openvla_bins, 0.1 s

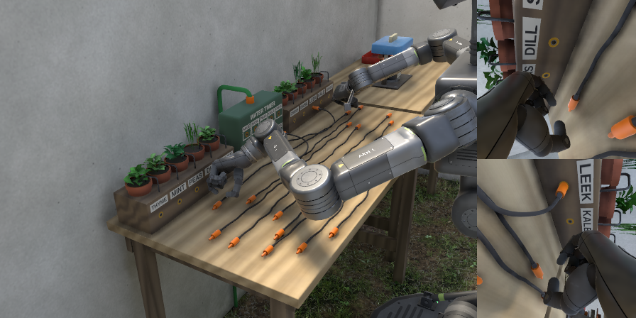R 438 -214 1924, 46 41 79, -78 -24 58, 12, tips 18 28 107, 17 66 108, 6 44 74, -10 40 66, -21 39 60. L -52 105 1340, -29 94 -19, 87 17 -47, 14, tips 17 -25 106, 17 -65 108, 6 -43 74, -9 -40 66, -21 -39 60. Base. Camera 1524, -6 -89 -44

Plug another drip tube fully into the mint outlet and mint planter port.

128 128 128 128 128 128 32 128 128 128 128 128 128 128 128 128 128 128 128 128 128 128 126 128 129 129 127 127 28 128 127 128 128 130 128 128 128 128 128 128 128 128 128 128 128 128 128
